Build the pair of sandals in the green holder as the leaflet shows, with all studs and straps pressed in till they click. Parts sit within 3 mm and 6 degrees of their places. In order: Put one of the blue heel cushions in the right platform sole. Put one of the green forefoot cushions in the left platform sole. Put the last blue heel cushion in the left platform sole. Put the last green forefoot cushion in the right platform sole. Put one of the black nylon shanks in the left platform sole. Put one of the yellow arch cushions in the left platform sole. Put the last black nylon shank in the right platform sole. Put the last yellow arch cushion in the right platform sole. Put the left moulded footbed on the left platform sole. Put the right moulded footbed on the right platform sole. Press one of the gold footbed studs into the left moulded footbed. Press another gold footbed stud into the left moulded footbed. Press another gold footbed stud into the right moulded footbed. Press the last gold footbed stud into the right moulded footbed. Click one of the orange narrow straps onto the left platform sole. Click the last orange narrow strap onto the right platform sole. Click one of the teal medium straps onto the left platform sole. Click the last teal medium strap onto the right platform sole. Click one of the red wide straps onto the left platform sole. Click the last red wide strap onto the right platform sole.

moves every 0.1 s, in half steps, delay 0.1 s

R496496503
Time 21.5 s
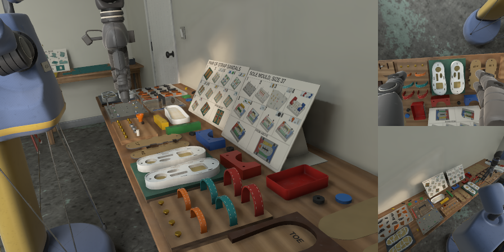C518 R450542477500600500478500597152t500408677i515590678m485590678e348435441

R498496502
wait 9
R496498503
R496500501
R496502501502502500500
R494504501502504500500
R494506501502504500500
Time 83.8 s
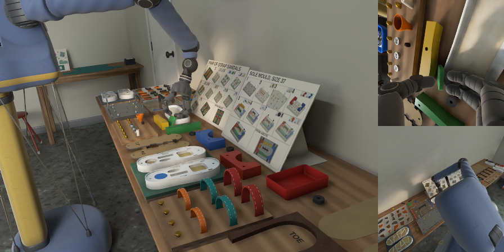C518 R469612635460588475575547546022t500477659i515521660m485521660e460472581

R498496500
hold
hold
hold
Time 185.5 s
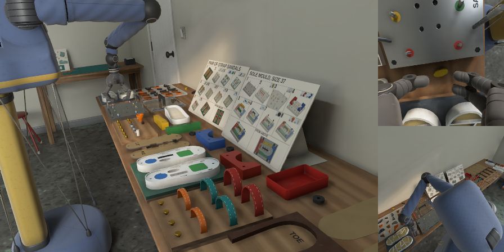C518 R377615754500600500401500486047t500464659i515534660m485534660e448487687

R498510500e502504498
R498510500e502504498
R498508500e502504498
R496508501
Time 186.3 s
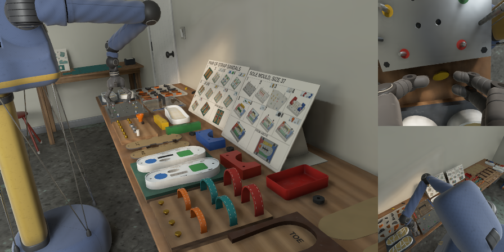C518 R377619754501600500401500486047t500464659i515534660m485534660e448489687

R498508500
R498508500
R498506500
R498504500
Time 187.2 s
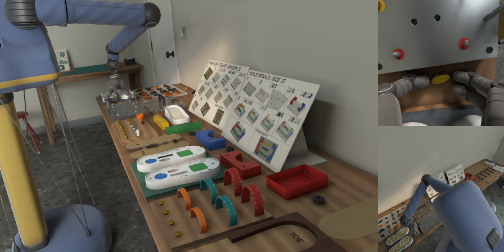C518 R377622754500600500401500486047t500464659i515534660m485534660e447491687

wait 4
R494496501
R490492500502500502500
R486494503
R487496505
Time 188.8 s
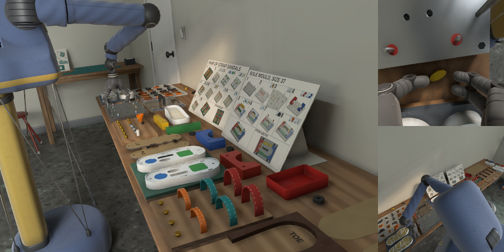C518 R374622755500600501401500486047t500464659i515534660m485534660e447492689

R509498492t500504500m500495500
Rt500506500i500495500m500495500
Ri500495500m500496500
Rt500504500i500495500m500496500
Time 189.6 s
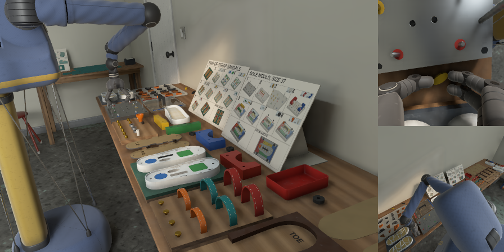C518 R376621753500600500401500486027t500474658i515522660m485523660e447491687

Rt500504500i500495500m500496500
R498496502t500504500i500495500m500496500
Rt500504500i500495500m500496500
R498496500t500504500i500495500m500496500
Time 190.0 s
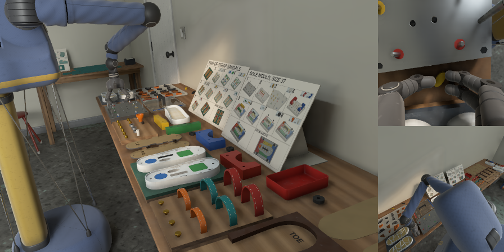C518 R376621753500600500401500486017t500478659i515516660m485519660e447491687

Rt500504500i500495501m500496501
Rt500504500i500495501m500496501
Rt500504500i500495500m500495500
Rt500499500i500500499m500498500
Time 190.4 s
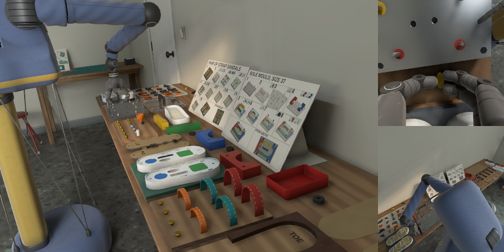C518 R376621753500600500401500486009t500482659i515512661m485514661e447491687

Rt500503497i500496497m500497498
Rt500507495i500494496m500495497
Rt500510494i500492496m500493496
hold
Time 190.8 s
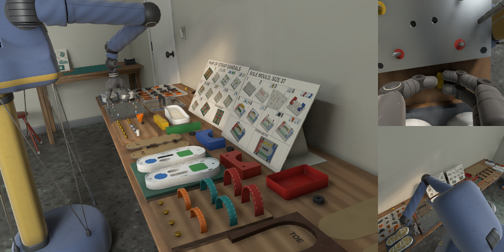C518 R376621753500600500401500486009t500481659i515511660m485514660e447491687

R496498501t500511495
Rm500492496
Ri500491496
hold
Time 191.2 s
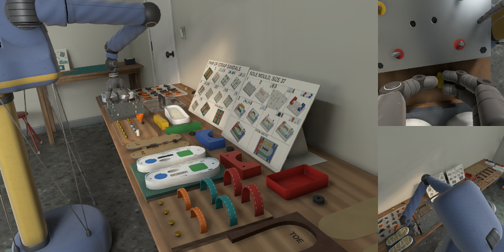C518 R376621753500600500401500486008t500482659i515512661m485514661e447491688

hold
R496482501
R498462498
R499438496
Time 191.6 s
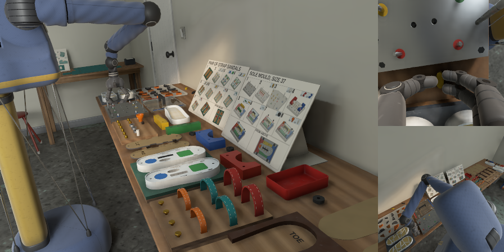C518 R376618753500600500401500486008t500482660i515511661m485514661e447490688

R502422487e513442483
R511412470500502500500
R517414448498506500500
R527432424498510500500e527410436
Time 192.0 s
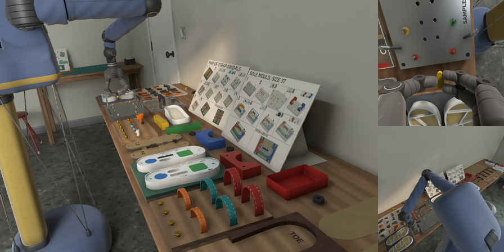C518 R377602749500600501401501487008t500482660i515511661m485513661e450479683

R533456406498516500500e527418424
R536476400498518500500e535458402
R536492396498518502500e538494385
R540496395498518500500e534496386
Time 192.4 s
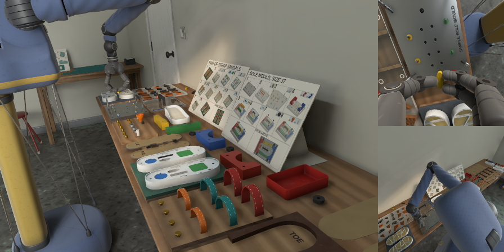C518 R385594729500600500400500499008t500482660i515511661m485513661e457465667

R537498393498518500500e529498381
R535498394498518500500e522498378
R534498396498518500500e518508368
R533496402498518500500e513522363
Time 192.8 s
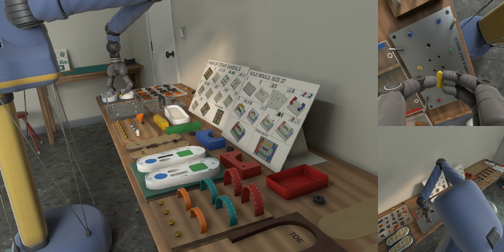C518 R394594706500600500401500512008t500482660i515511661m485513661e463464642

R533498404498516500500e505522365
R535498404498516498500e500506366
R534498400500518498500e490502357
R536498398500518498500e481504345
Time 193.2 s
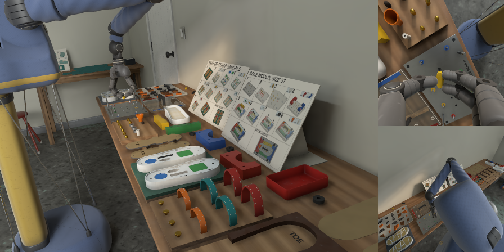C518 R402594685500600500403500524008t500482660i515511661m485513661e465466614

R536498396498518500500e472502338
R535498394498518500500t500511493i500492496e460500341
R536498396498518498500e452502338
R536496398498518498500e441510344
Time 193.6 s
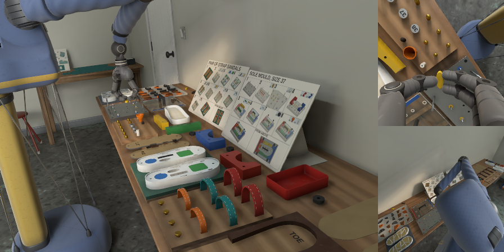C518 R410594663500600500407499537008t500482660i515511661m485513661e460466581

R536496400498518498500e431510346
R534498400498518498500e421512350
R535496402500518498500e413510360
R535496402498518500500e405518363
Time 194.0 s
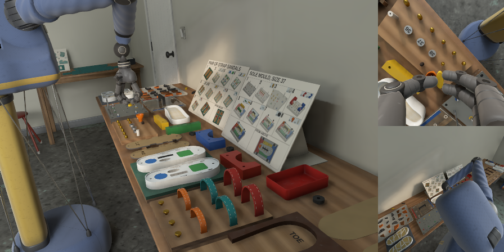C518 R418594641500600500413500549008t500482660i515511661m485513661e446468548

R536498398498518500500e397520371
R536500396498518498500e390526376
R538498395498518498500e385530387
R538496395498518498500e386530401
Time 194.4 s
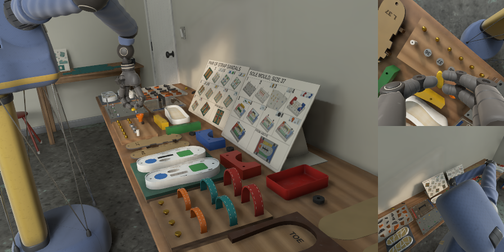C518 R427594619499600500420499560008t500482660i515511661m485513661e424472521

R538496397498518498500
R538496397498518498500
R538498395498518498500
R538498395498518498500
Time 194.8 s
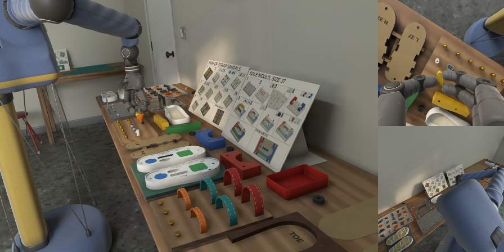C518 R435594596499600501429499570008t500482660i515511661m485513661e401479502

R538496395498518498500e410532456
R538496395498520498500
R540496395498520498500
R540496395498518498500
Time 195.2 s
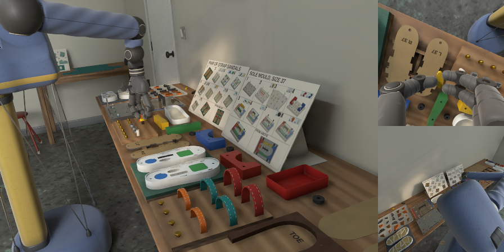C518 R444594574499600501439499580008t500482660i515511661m485513661e382485492

R538496397498518498500e448514481
R538496397498518498500e452518484
R538496395498518498500e461516489
R540496395498518498500e470508491
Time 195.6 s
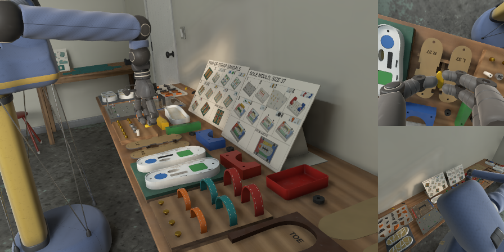C518 R452593551499600501451499587008t500482660i515511661m485513661e370489487

R540496395498518498500e479506494
R540494397498518498500e487502496
R538496397496518499500e496500499
R538504399496518499500e500498500
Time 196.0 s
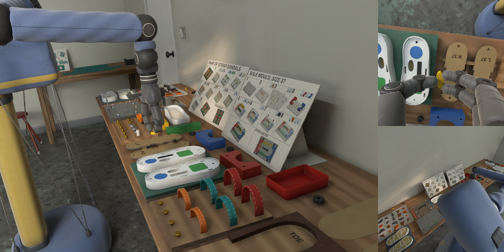C518 R461594529499600501463498593008t500482660i515511661m485513661e365490486

R537518404498516498500e509498502
R529536424498512498500e515486503
R518548454e527470505
R507548480t500511492i500493497m500493496e525474505
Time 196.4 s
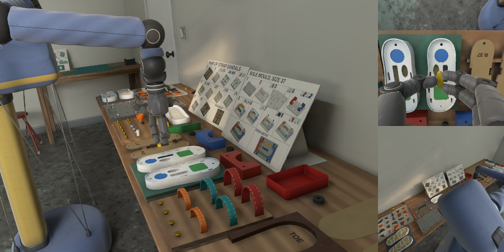C518 R468600510499600501472498596008t500482660i515511661m485513661e366489486

R504536497e517484505
R500520502e513490504
hold
hold
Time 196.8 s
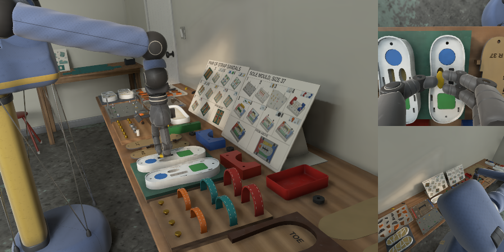C518 R469607508499600500472500596008t500482659i515512662m485514661e369485487

hold
hold
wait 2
R499496504
hold
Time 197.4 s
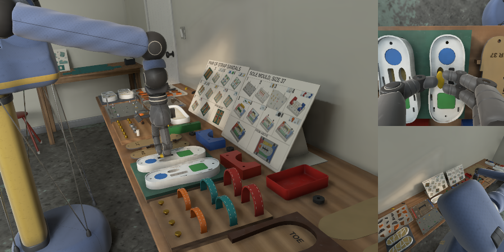C518 R469607509500600500472500596008t500482659i515512662m485514661e369485487

hold
hold
R494498499500504500500
R491500498500510498500
R489502498500514498500
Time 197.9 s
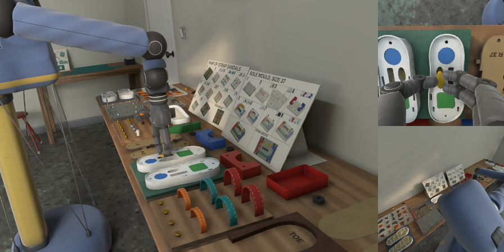C518 R469607509500600500473500596008t500482659i515512662m485514661e369485487

R491504498500510500500t500510494i500491495m500491495
R496508499
R498508500
R498506500
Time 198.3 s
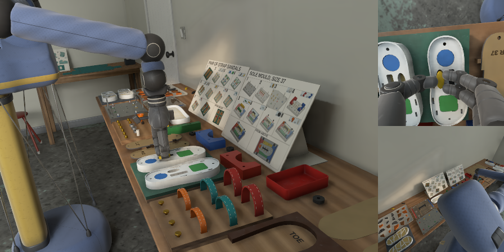C518 R468609508500600500480500598008t500482659i515512662m485514661e368485486

R498504502
R498502502
R495500505
R494500503
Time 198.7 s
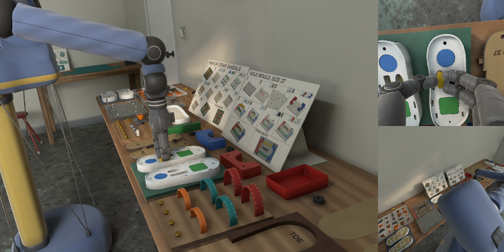C518 R468610508500600500480500598008t500482659i515512662m485514661e369485487

R494500499
hold
R497500496
R498500498
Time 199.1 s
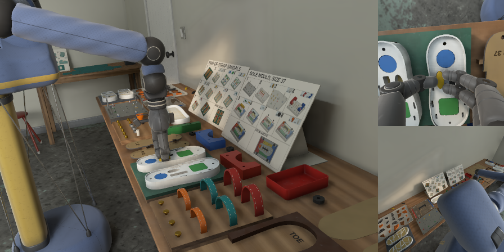C518 R468611508500600500480500598008t500482659i515512662m485514661e369485487

R498502502
R498502502
hold
R498496500
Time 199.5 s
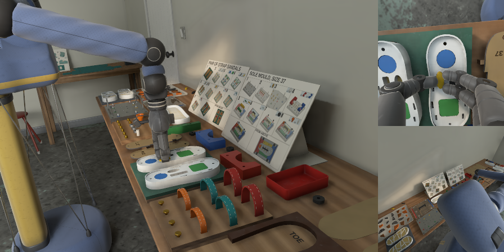C518 R468611508500600500480500598008t500482659i515512662m485514661e369485487

hold
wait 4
Rt500507497i500494497m500494497
Rt500502499i500499499m500499499
Rt500499500i500501500m500501500
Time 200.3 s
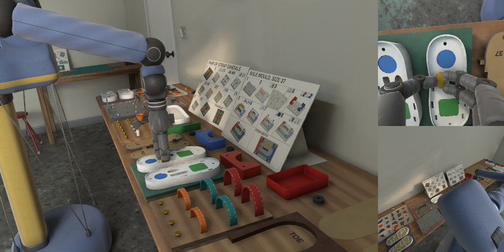C518 R468611508500600500480500598008t500482659i515512662m485514661e369485487

Rt500497500i500503500m500503500
Rt500496500i500504500m500504500
Rt500494500i500507500m500506500
Rt500494500i500507499
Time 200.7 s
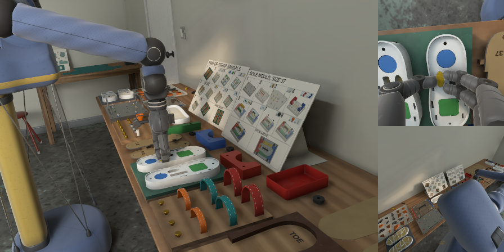C518 R468611508500600500480500598012t500480659i515514662m485516661e369485487

hold
Rm500501499
Ri500501499m500500499
hold
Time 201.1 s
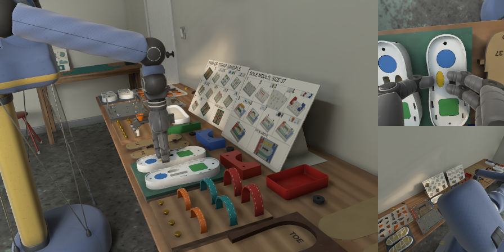C518 R468611508500600500480500598023t500475658i515521660m485520660e369485487

hold
Rt500500501
hold
Rt500501501
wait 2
R496480501t500493500i500507500m500507500
R497462505t500483504i500515502m500515502
R498450525t500482509i500518508m500518508e506486501
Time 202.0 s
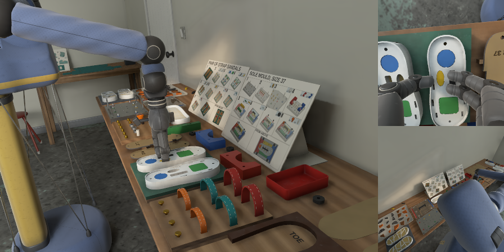C518 R468609508500600500480500598029t500472659i515524660m485524660e368485487

R501448551t500490506e515478503
R501464581e530484509
R503484603500498500500e539498513
R505494615e550496517
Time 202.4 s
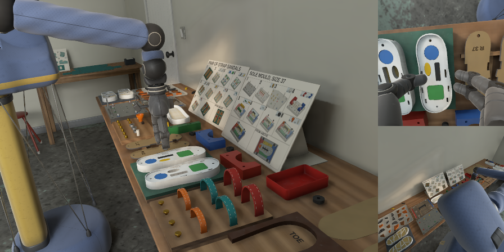C518 R468601520501600500480500598058t500459666i515539668m485539668e369482487

R503498617500498500500e555496520
R503498615502498500500e557496522
R503496615502496500500e560496526
R503498613e564496529
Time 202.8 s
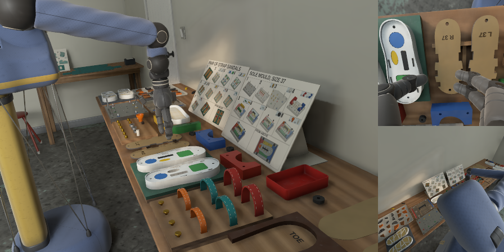C518 R469601548501600499478501597058t500459666i515540668m485539668e383481492

R503496615502498500500t500500501
R501498616502498500500
R503496615
R503496615502498500500
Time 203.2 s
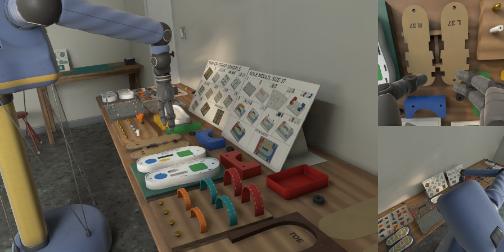C518 R470601569501600500476501597058t500459667i515540668m485539668e394480498

R503498615
R503496615502498498500
R503496613502496498500e576492557
R501498614e577490563
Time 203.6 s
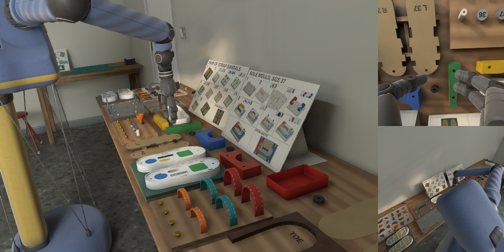C518 R471601597502600500474501597058t500459667i515540668m485539668e415479512

R503498615502498500500e580488569
R503498615502498500500e579490575
R505494613e571492578
R503494613502498500500e570496581
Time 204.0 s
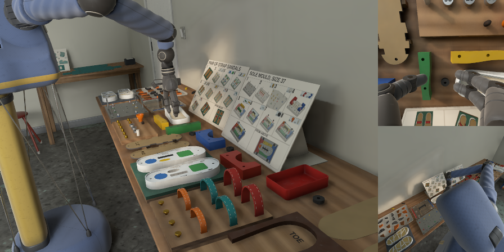C518 R472601618503600500473500596058t500459667i515540668m485539668e428476524

R501496614502496500500e566498583
R503496615e563496588
R503498615502498498500e560500591
R503498615e556502593
